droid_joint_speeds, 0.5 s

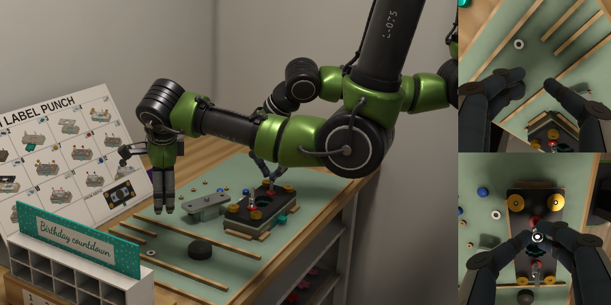R joints -31 -10 106 -20 -64 -150, 418 -56 109, -3 -3 -100, -100 -8 3, 3, tips 0 -10 146, 12 10 147, -12 10 147. L joints 6 3 94 33 -74 121, 525 208 112, 0 1 -100, 64 -77 -1, 21, tips 0 20 146, 12 -19 147, -12 -19 147. Torso joints 786. Base. Camera -110 1019 630, 48 -80 -37, -85 -52 2

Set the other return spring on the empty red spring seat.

[0.00, 0.00, -0.10, -0.02, 0.09, 0.04, 1.00, 0.000, 0.000, 0.000, 0.000, 0.000, 0.000, 0.000, 0.000, 0.000, 0.00, 0.00, 0.00, 0.00, 0.00, 0.00, 0.83, 0.000, 0.000, 0.000, 0.000, 0.000, 0.000, 0.000, 0.000, 0.000, 0.000, 0.000, 0.000, 0.000]
